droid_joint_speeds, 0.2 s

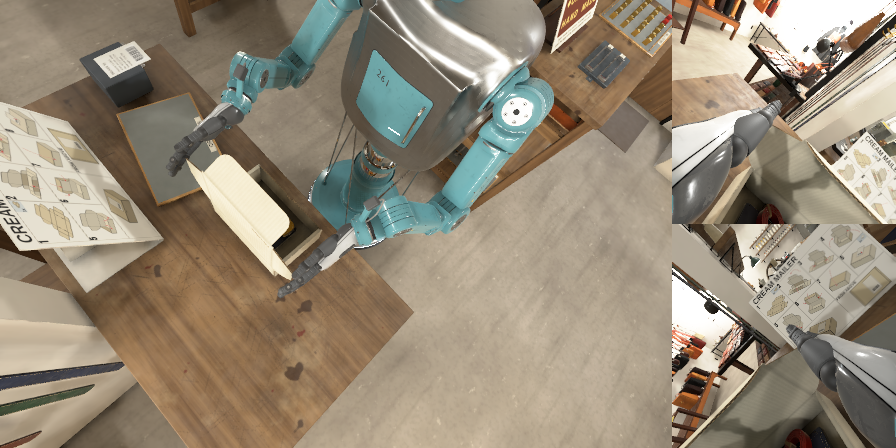R joints 26 12 -13 117 23 -61 97, 580 -102 190, 47 87 -18, 81 -50 -30, 29, tips 55 104 74, 27 143 97, 4 153 102. L joints 26 13 -12 117 23 -61 97, 578 110 190, 47 -86 -17, -81 -51 30, 29, tips 55 -104 74, 27 -143 97, 4 -153 102. Torso joints 324. Base. Camera 716 245 822, -35 -14 -93, -71 68 16

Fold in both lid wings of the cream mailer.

[-0.01, 0.10, -0.23, 0.13, -0.17, 0.01, 0.31, 0.70, 0.000, 0.000, 0.000, 0.000, 0.000, 0.000, 0.000, 0.000, 0.000, -0.03, 0.01, -0.16, 0.12, -0.17, -0.03, 0.19, 0.69, 0.000, 0.000, 0.000, 0.000, 0.000, 0.000, 0.000, 0.000, 0.000, -0.002, 0.000, 0.000, 0.00]
